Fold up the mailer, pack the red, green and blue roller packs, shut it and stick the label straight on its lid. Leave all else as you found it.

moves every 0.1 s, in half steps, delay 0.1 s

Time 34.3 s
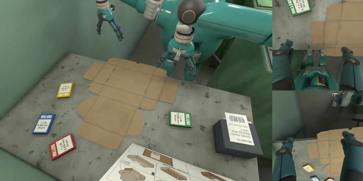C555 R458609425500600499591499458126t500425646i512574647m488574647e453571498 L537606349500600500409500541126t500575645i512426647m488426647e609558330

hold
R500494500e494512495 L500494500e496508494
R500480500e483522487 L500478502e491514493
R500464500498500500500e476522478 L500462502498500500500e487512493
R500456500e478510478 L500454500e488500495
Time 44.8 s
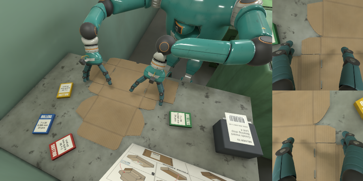C555 R443632360498589454407516533126t500425646i512574647m488574647e452588460 L507631334470589465409485539126t500575645i512426647m488426647e598576338

R500512500 L500512500
R500512500 L500512500
R500512500 L500512500
R500512500 L500512500
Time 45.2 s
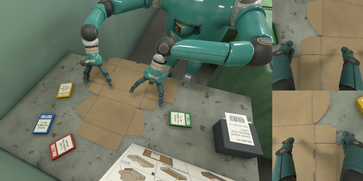C555 R443634360498589454407516533126t500425646i512574647m488574647e452589460 L507634334470589465409485539126t500575645i512426647m488426647e598577338

R500512500 L500512500
R500512500 L500512500
R500512500 L500512500
R500512500 L500510500
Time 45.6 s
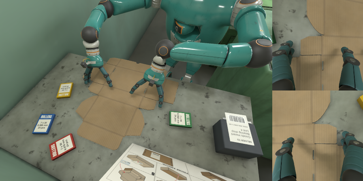C555 R443636360498589454407516533126t500425646i512574647m488574647e452590461 L507636334470589465409485539126t500575645i512426647m488426647e597579338

R500510500 L500510500
R500500500 L500500500
hold
hold
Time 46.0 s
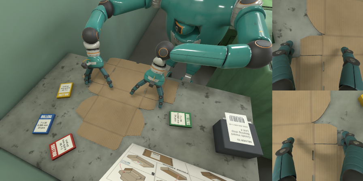C555 R443637360498589454407515534126t500425646i512574647m488574647e452590461 L507637334470589465409485539126t500575645i512426647m488426647e597580338

hold
hold
hold
hold
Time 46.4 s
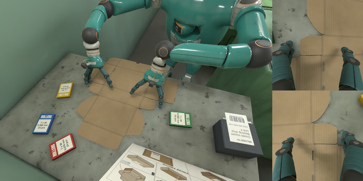C555 R443637360498589454407515533126t500425646i512574647m488574647e452590461 L507637334470589465409485539126t500575645i512426647m488426647e597579338

L500504500
L500508500
L500512500
L500512500
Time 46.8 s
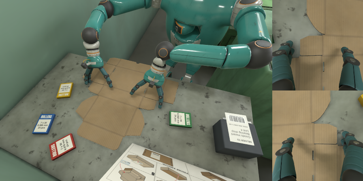C555 R443637360498589454407515533126t500425646i512574647m488574647e452590461 L507638334470589465409485539126t500575645i512426647m488426647e597580338

L500500500
hold
hold
hold
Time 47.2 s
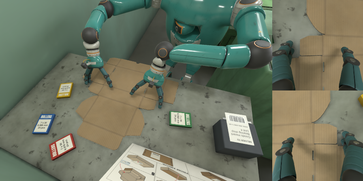C555 R443637360498589454407515534126t500425646i512574647m488574646e452590461 L507638334470589465409485539126t500575645i512426647m488426646e597580338

hold
hold
hold
R500504500
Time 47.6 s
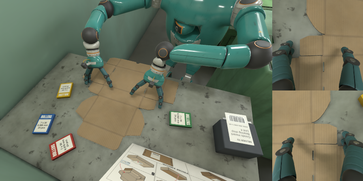C555 R443637360498589454407515533126t500425646i512574647m488574647e452590461 L507638334470589465409485539126t500575645i512426647m488426646e597580338

R500510500
R500514500
R500500500
hold
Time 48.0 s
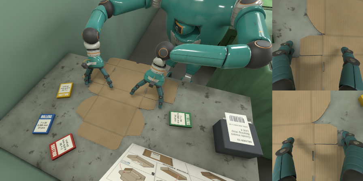C555 R443637360497589454407515534126t500425646i512574647m488575646e452590461 L507638334470589465409485539126t500575645i512426647m488426646e597580338

hold
hold
hold
hold
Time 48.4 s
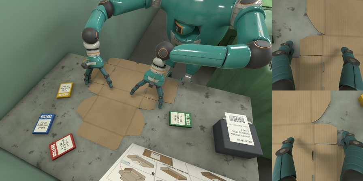C555 R443637360498589454407515533126t500425646i512574647m488574646e452590460 L507638334470589465409485539126t500575645i512426647m488426646e597580338

hold
R502502504 L502502502
R502504506 L502504504
R503504508m500499501 L502504506
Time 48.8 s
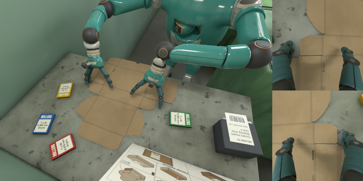C555 R443637360498589454407515533126t500425646i512574647m488575646e452590461 L507638334470589465409485539126t500575645i512426647m488426646e597580338

R503506508 L503504508
R503504510 L503504510
R503504512 L505504510
R505504514m500498500 L505504512
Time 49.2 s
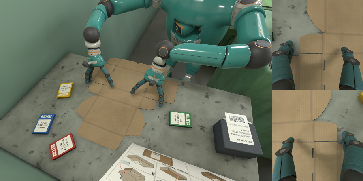C555 R444637362498589454407515533126t500425646i512574647m488575647e451590463 L508638336470589465409485540126t500575645i512426647m488425646e597580338

R507504517m500497500 L507504517m500502501
R508504523 L508502523
R510506527 L510502527
R512506529 L510502529
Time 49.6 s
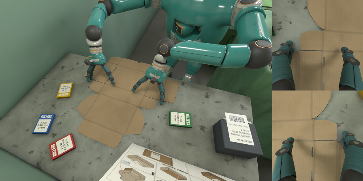C555 R445637366498589454407515533126t500425646i512574647m488574646e450590466 L510638340470589465409486540126t500575645i512426647m488425646e598580338

R513504531 L510504529
R510504529m500498501 L510504527m500502501
R508504523 L510504523
R507504517 L508502519
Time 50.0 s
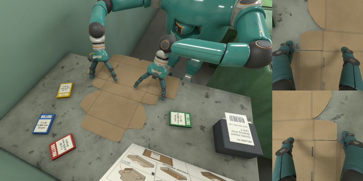C555 R448637372497589454407514533126t500425646i512574647m488574646e449589472 L512638345470589464409486540126t500575645i512426647m488425647e598580338

R505504512m500499501 L505504512m500503501
R503506508 L500504506
hold
R500506502
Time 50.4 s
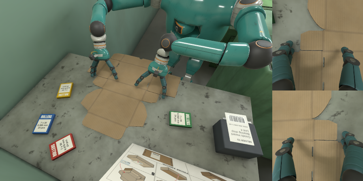C555 R449637374497589454407514533126t500425646i512574647m488574647e449588475 L513638347470589464409486540126t500575645i512426647m488426647e598580338

L500502502
hold
hold
R500486500 L500490496
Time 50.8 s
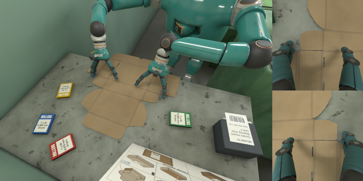C555 R449637374497589454407514533126t500425646i512574647m488574647e449588475 L513638348470589465409486540126t500575645i512426647m488426647e598580338

R498468496500506496500 L499476492m500502500
R495452490501524492500 L501458484502500502500m500500499
R493456491503544486500m500501500 L500452478508498503500m500498499
R494472495504556480500 L499454470521486508500
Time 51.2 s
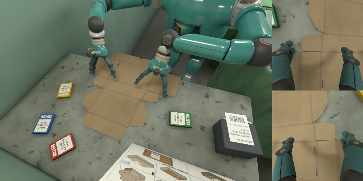C555 R448630373496589455412518544126t500425646i512574647m488573647e449586473 L513632345470589466409484539126t500575645i512426647m488428647e599578337

R494494502506562477500t500503500i500497500m500498500 L499460466533476511500
R497504510506564477500t500506502i500496501m500495501 L499470464537472513500
R501506518504564478500t500502500i500498500m500498500 L499480464537472513500
R508508525504564478500t500506502i500495501m500496501 L503486464537472513500
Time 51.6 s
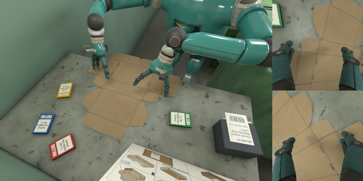C555 R447629374492592461445528579125t500429646i512571647m488570648e450585470 L513624338467592482406470517126t500575646i512426647m488426646e605576336

R515510531506566477500t500501499i500498499m500499499 L505488465539472515500
R525512536506566477500t500504501i500497501m500498501 L505490465539472515500
R531512538506564477500t500512502i500491502m500491502 L505492465537472513500
R539510539506564475500t500501500i500498500m500499500e499492512 L507492467537472513500
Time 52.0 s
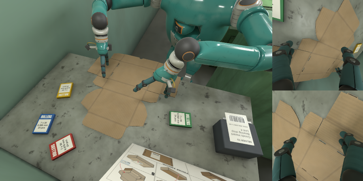C555 R451631381491595469494531595118t500432647i512567648m488568648e449585472 L513622331459591501410459487126t500575646i512426647m488426646e610580334

R547508538506566475500t500506501i500494501m500495501 L509494467537470515500
R557508535506566475500t500494498i500504498m500505498 L511498467537470515500
R565508531506564475500t500505500i500497500m500497500 L511500467539472513500
R570504526506564477500t500495498i500504498m500502498 L511500469539472513500
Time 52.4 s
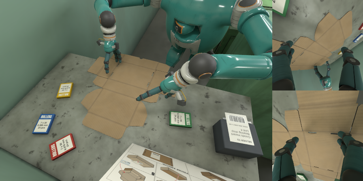C555 R462633389496597476544523587111t500436647i512563648m488565648e449584475 L515620324448584516420459456126t500575646i512426647m488426646e616584334

R576500522506566477500t500503500i500498500m500499500 L512502471537472513500
R581496511506566475500t500511500i500492501m500493501 L514506473537472513500
R583496503506564475500t500500499i500501500m500501499 L516506475537472515500
R580502497504564478500t500506500i500496500m500495500e505508465 L516508475537472515500
